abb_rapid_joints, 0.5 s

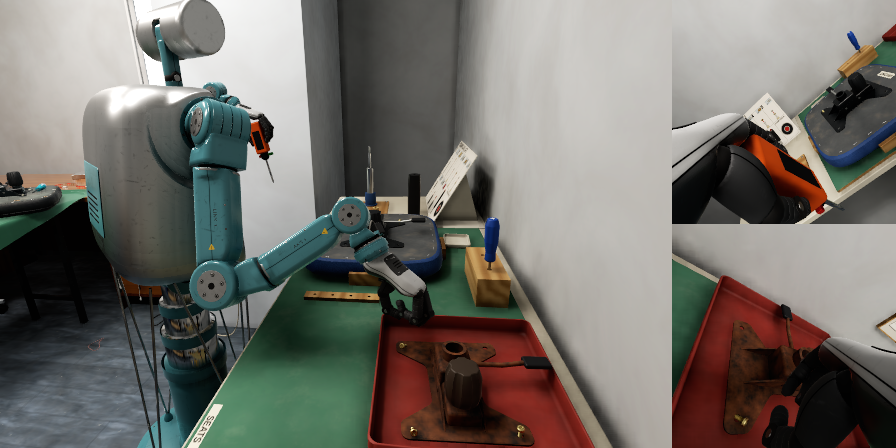R joints -11 12 51 127 0 -93 38, 225 -577 81, 0 0 -100, 17 -98 0, 6, tips 17 32 106, 18 62 108, 6 43 74. L joints 40 61 -1 131 88 -83 4, 416 252 347, 15 -15 -98, -69 69 -21, 36, tips 15 -22 124, 21 -72 126, 5 -74 125. Torso joints 299. Base. Camera -257 -992 492, 59 74 -32, 77 -64 -5
T_ROB_R: MoveAbsJ [-11.5,11.9,50.5,126.8,0.1,-92.7,38.3], vmax, fine, tool0;
T_ROB_R: g_MoveTo 5.9;
T_ROB_R: Set_thumb [17.2,31.8,105.9];
T_ROB_R: Set_index [18.0,62.2,107.5];
T_ROB_R: Set_middle [6.5,43.3,74.1];
T_ROB_L: MoveAbsJ [40.0,61.3,-0.8,130.6,88.4,-82.6,4.1], vmax, fine, tool0;
T_ROB_L: g_MoveTo 36.1;
T_ROB_L: Set_thumb [15.4,-22.0,124.2];
T_ROB_L: Set_index [21.4,-72.5,125.9];
T_ROB_L: Set_middle [4.7,-73.7,125.3];
Set_torso [298.7];
Set_base [0.0,0.0,0.0];

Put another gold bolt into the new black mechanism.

T_ROB_R: MoveAbsJ [-11.4,12.6,46.7,123.8,-3.2,-93.8,46.4], vmax, fine, tool0;
T_ROB_R: g_MoveTo 6.2;
T_ROB_R: Set_thumb [17.2,31.7,105.9];
T_ROB_R: Set_index [17.9,62.5,107.5];
T_ROB_R: Set_middle [6.5,43.4,74.3];
T_ROB_L: MoveAbsJ [40.1,61.3,-0.8,130.6,88.4,-82.7,4.2], vmax, fine, tool0;
T_ROB_L: g_MoveTo 21.1;
T_ROB_L: Set_thumb [18.4,-52.0,114.2];
T_ROB_L: Set_index [20.3,-50.3,119.4];
T_ROB_L: Set_middle [4.8,-66.6,122.6];
